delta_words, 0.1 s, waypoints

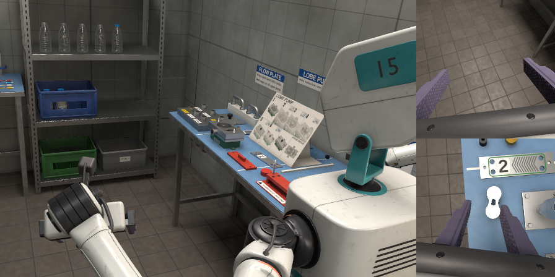R 509 709 1238, -14 91 38, 97 5 22, 50. L -185 499 718, -7 66 75, 98 -10 19, 128. Base. Camera 833, 3 36 93, 100 -9 0

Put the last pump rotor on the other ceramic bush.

R right 19 down 39 away 2 tipaway 1 ccw 4 tipright 3 L left 1 tipaway 0 B500500500
